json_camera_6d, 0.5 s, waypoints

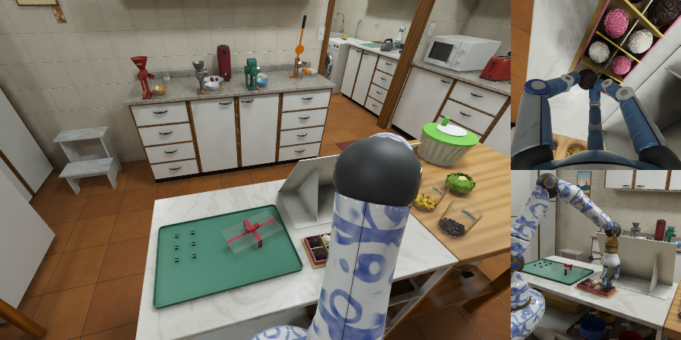R 317 200 715, -1 79 61, -21 -60 78, 14, tips 0 -34 146, 5 2 147, -6 1 147. Base. Camera 651, 0 -79 -61
{"arm": {"position": [0.317, 0.200, 0.715], "rotation": [-0.978, 0.121, -0.173, -0.211, -0.596, 0.775], "gripper": 0.014, "thumb": [0.000, -0.034, 0.146], "index": [0.005, 0.002, 0.147], "middle": [-0.006, 0.001, 0.147]}, "base": [0.000, 0.000, 0.000]}

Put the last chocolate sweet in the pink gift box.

{"arm": {"position": [0.317, 0.214, 0.726], "rotation": [-0.977, 0.122, -0.173, -0.211, -0.596, 0.775], "gripper": 0.021, "thumb": [0.000, -0.020, 0.142], "index": [-0.017, -0.010, 0.132], "middle": [0.014, -0.008, 0.133]}, "base": [0.000, 0.000, 0.000]}
